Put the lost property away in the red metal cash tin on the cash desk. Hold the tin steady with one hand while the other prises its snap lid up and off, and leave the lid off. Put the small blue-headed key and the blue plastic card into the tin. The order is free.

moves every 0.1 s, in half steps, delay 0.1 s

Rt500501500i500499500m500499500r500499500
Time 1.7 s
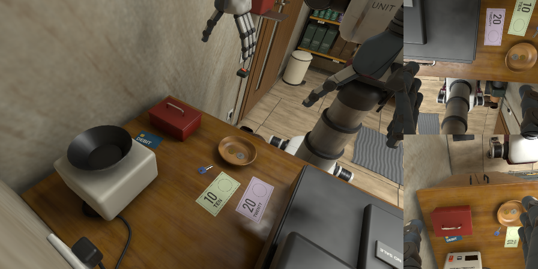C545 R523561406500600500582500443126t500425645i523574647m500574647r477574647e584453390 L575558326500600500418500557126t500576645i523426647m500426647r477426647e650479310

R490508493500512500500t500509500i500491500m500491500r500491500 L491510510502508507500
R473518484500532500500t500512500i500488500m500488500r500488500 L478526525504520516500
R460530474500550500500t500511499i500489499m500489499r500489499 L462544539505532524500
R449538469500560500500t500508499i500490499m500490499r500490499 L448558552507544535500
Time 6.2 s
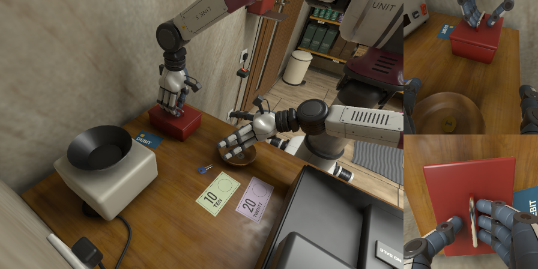C545 R487609390500600500443500418017t500480645i523515646m500515646r477515646e547503368 L530610369419550529534500594126t500576645i523399631m500426647r477399631e636550308

Rt500505500i500496500m500496500r500496500
Rt500506499i500496500m500496500r500496500
Rt500506499i500496500m500496500r500496500
Rt500506499i500496500m500496500r500496500
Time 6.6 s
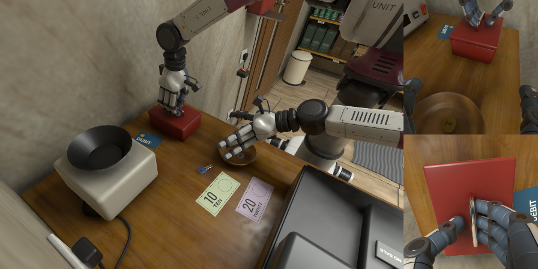C545 R487609390500600501443500418009t500484645i523511646m500511646r477511646e547503368 L530610369419550529534500594126t500576645i523399631m500426647r477399631e636550308

Rt500506500i500496500m500496500r500496500
Rt500505500i500495500m500495500r500495500
Rt500505500
Rt500506499i500497500m500497500r500499500
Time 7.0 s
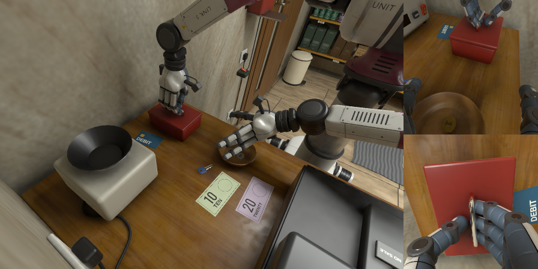C545 R487609390500600501443500418002t500487646i523506647m500506647r477507647e547503368 L530610369419550529534500594126t500576645i523399631m500426647r477399631e636550308

Rt500507499m500500499
Rt500503499i500499500m500499500r500499500
Rt500515492i500492496m500491496r500491496
Rt500529482i500484492m500483492r500483492
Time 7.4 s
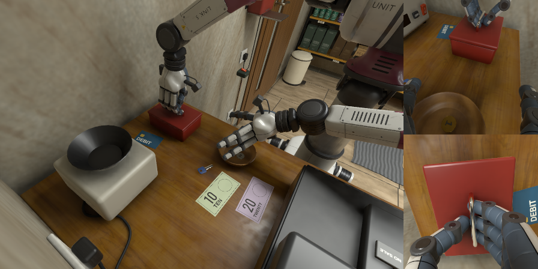C545 R487609390500600500443500418000t500492644i523504646m500506647r477505647e547503368 L530610369419550529534500594126t500576645i523399631m500426647r477399631e636550308

Rt500536472i500479488m500478488r500478488
Rt500533474
Rm500477489
Ri500484491m500477489
hold
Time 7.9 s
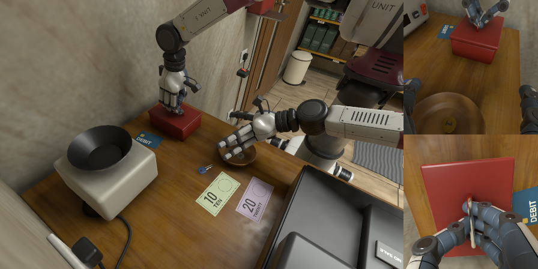C545 R487610390500600500443500418000t500496642i523499644m500506645r477500645e547504368 L530610369419550529534500594126t500576645i523399631m500426647r477399631e636550308

hold
R510488493500496500500
R523480484500490500500
R543480466499480502500
R563486456499470502500
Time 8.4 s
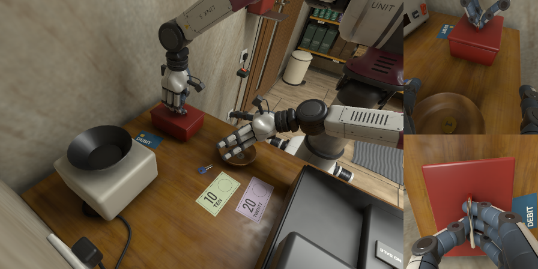C545 R492607386499600500449500414000t500496642i523499644m500506646r477500644e552501366 L529611369419550529534500594126t500576645i523399631m500426647r477399631e636550308

R570496451500468500500
R563504456500474500500e541476489
R539512472501486498500e514478502
R515514490e494492507
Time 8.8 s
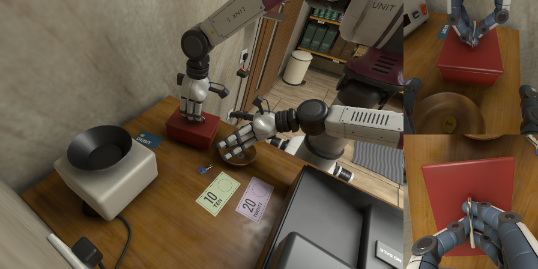C545 R504609378499600501466500406000t500496642i523499644m500506646r477500644e561496363 L530610369419550529534500594126t500576645i523399631m500426647r477399631e636550308

R502510499e490500505
hold
hold
hold
L489512503t500496501i500498498m500507502r500498498
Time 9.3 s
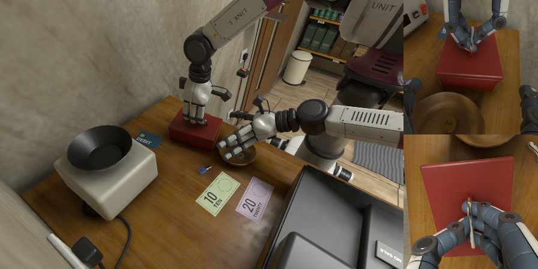C545 R504610377500600501466501406000t500496642i523499644m500506645r477500644e560496363 L530610369419550529534500594126t500576645i523399631m500426647r477399631e636550308

L479524507500498500500t500481506i500501500m500531507r500501500
R500502500 L472532511t500495502i500498498m500508503r500498498
L467532513t500479505i500500499m500531503r500500499
L467526513498500501500t500465502i500501501m500552494r500501501
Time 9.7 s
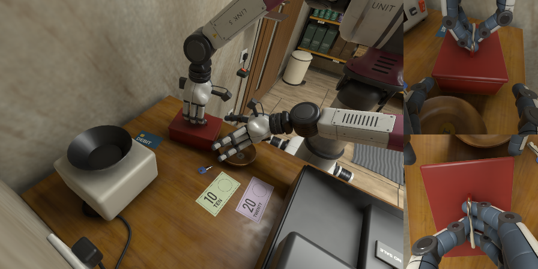C545 R504610378500600501466501406000t500496642i523499644m500506645r477500644e560496363 L525616370418550528533500595107t500566648i523402633m500441651r477402633e633555314

Ri500484490r500485491 L468520516t500463501i500504504m500560492r500504504
L473518515t500471501i500505504m500551495r500505504
L473518515t500476501i500506504m500542498r500506504
L478516512t500484502i500506504m500530501r500506504
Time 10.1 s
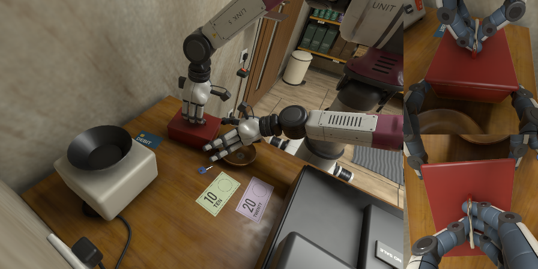C545 R504610378499600501465500406000t500496642i523499644m500506645r477500644e559496363 L521618371418550528532501595104t500562649i523406636m500441650r477406636e630556318

Lt500493502i500505503m500517502r500506504
Lt500498501i500506503m500509501r500507504
Lt500501500i500505503m500505501r500507504
Lt500502500i500505503m500501500
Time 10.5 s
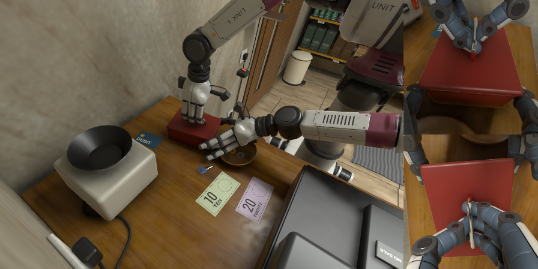C545 R504610378499600500465500406000t500496642i523499644m500506645r477500644e559496363 L518620372418550528533502594109t500565647i523414641m500438649r477412640e628556321

Lt500503500m500499500r500504502
Lt500503500i500499499m500497500
Lt500502499i500496497m500497499r500499499
Lt500490502i500493496m500516503r500495497
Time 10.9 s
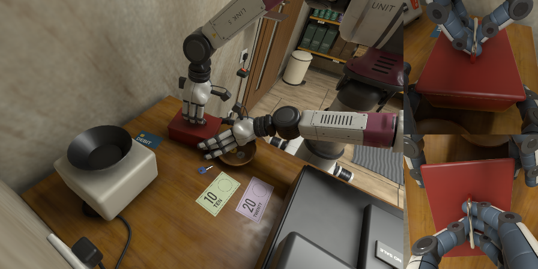C545 R504610378500600500465500406000t500496642i523499644m500506645r477500644e559496363 L518620372418550528533501594115t500568647i523417643m500435649r477415642e628557321

Lt500472504i500495497m500545501r500496498
Lt500455501i500501500m500570489r500501500
L499500502t500455500i500503502m500572486r500505503
Lt500455497i500506503m500572483r500507504
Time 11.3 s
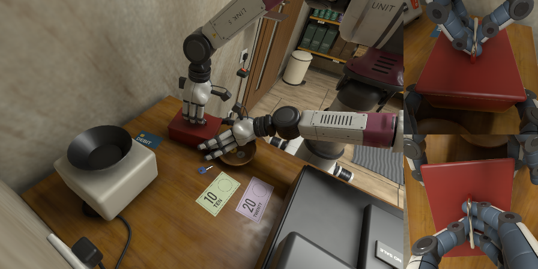C545 R504610378500600500466500406000t500496642i523499644m500506645r477500644e559496363 L518620372418550528533501594104t500561648i523413640m500440649r477412640e628557321

Li500506503m500573483r500507504
Lm500572484r500507503
R502502499 Li500505502
hold
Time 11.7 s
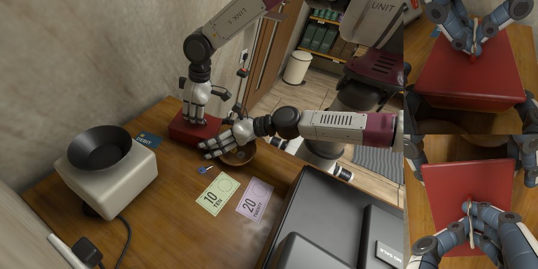C545 R504610377500600500465500406000t500496642i523499644m500506645r477499644e560496363 L518620372418550527533502595103t500560647i523419643m500440649r477419643e628557321

Lr500503502
R500498500 L499500502
R498488499 L499502502
R498480501 L499504502
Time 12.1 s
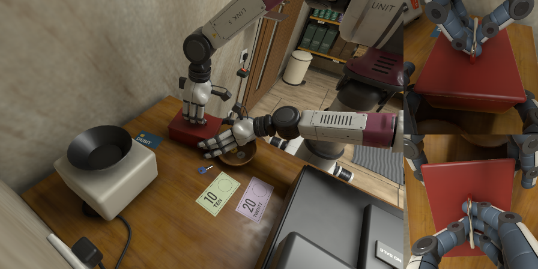C545 R504609378500600501466501406000t500496642i523499644m500506646r477499644e560495363 L518620372418550528533502595103t500560647i523422644m500440649r477420644e628557321

R496474501
R493468502
R493468502i500483489
R496478501
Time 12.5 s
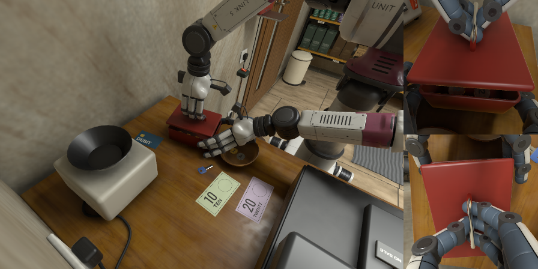C545 R503604378499600500466500406000t500496642i523499644m500506645r477499644e561493364 L518620373418550528533502594103t500560647i523422644m500440649r477422645e628557322

R496480501
R495480503
R495480503
R496484501
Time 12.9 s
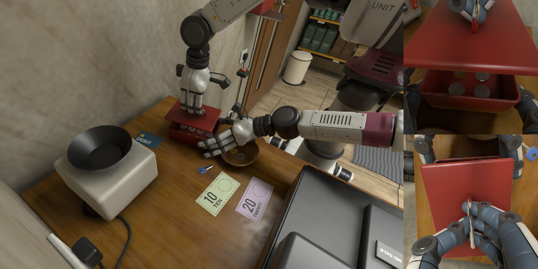C545 R502599378500600501466500406000t500496642i523499644m500506645r477499644e562491364 L518620373418550528533502594103t500560647i523422644m500440649r477422645e628557321

hold
hold
hold
R493480481498502501500t500528480i500486492m500479491r500488493e503488505 Lt500478502m500539500
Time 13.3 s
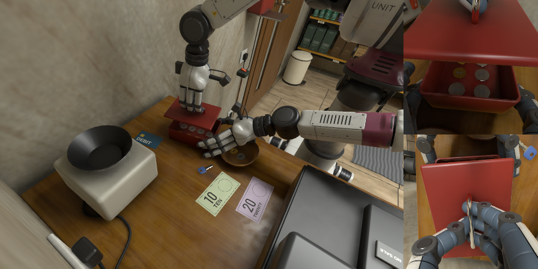C545 R502599378500600501466500406000t500496642i523499644m500506645r477499644e562490365 L518620373418550528533502594103t500560647i523422644m500440649r477422645e628557321

R488458461t500523485i500489494m500482493r500491495e507472510 L501502498t500501500m500500501
R485450444498504501500t500519489i500492496m500485495r500494497e514472508 L501500498t500501500m500499500
R487448430497506503500t500513493i500495497m500489496r500496498e514474508 Lt500502501m500498501
R490454418497506503500t500510495i500496498m500491497r500498499e512476510 L502494499t500503501m500498501
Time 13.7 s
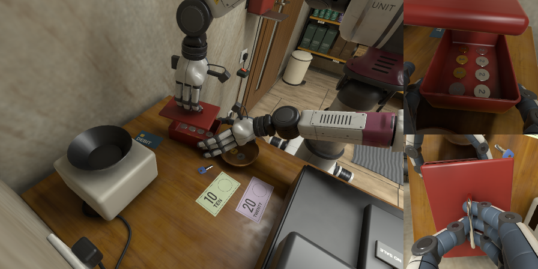C545 R499589367498600499463498407000t500495643i523500645m500506646r477501645e565485366 L518620373418550528533501594110t500564647i523422644m500436648r477422645e628557321

R494464411495506503500t500509496i500497498r500498499e509486505 L505484497t500508500i500493497m500495500r500495497
R499478408496506501500t500508496m500492498r500498499e507498498 L512466495t500511498i500487493m500493499r500482490
R504486405496506501500t500507497i500497498r500498499e504508493 L524448490t500511497i500486492m500492498r500480488
R505496404495506503500m500493498e506520485 L549442481t500505498i500487491m500496498
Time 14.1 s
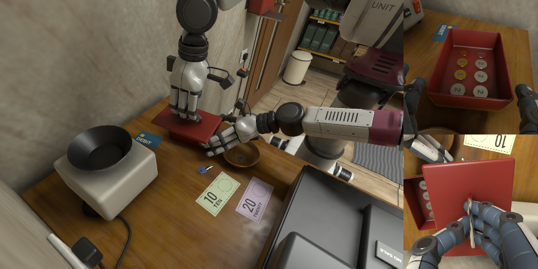C545 R499583347497600496459495409000t500494643i523501646m500506647r477502646e567484366 L521613372418550528533501595126t500575646i523411639m500428648r477407637e630552316

R507504404495506503500t500506497r500498499e508532479 L573444471i500489492r500493494
R509514405496506501500i500497498r500499499e499536483 L583446465i500492494r500495496
R508522407495506503500e489536487 L585448466i500494496m500499500
R505530410495506503500t500506497 L585450466i500496497m500499500
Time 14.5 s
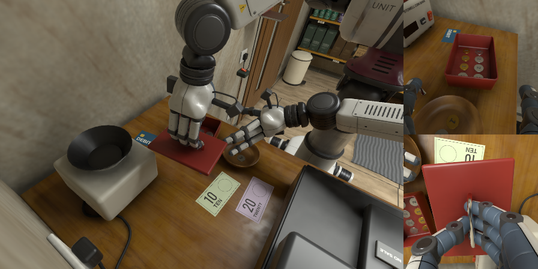C545 R501586327495600494455493411000t500493644i523501646m500506647r477503646e567492362 L537602365418550527532501595126t500576645i523400631m500427647r477401633e642543301

R504538414493506502500 L587450467r500496496
R502548420493506502500 L585450466r500497497
R499558425495506503500 L580454467r500497497
R493570436495506503500 L561466476r500497497e562472466
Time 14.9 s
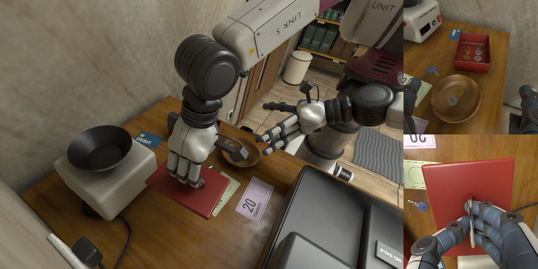C545 R501596309494599492451489414000t500493644i523502645m500506647r477503646e564507358 L556591358418550528532501595126t500576645i523397629m500426647r477400632e657534290

R490578449493504502500m500494498 L540478484
R487576465496504501500 L519490493
R487570480496504501500 L505498497r500497498
R492560491
